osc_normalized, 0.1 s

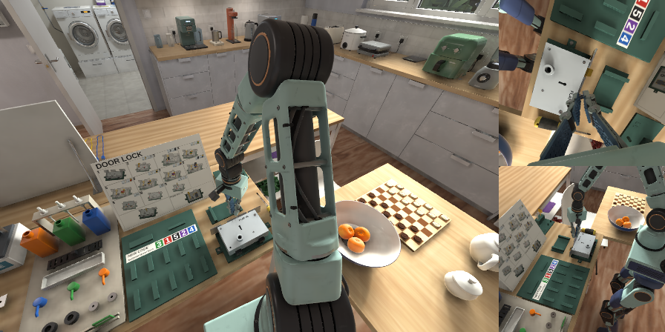R 436 -9 109, 0 0 -100, 72 69 0, 9. Base. Camera -4 104 772, 67 -27 -69, -37 -93 0

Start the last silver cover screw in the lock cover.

[-0.108, 0.058, -0.002, 0.001, 0.004, 0.294, 1.00, 0.000, 0.000, 0.000]
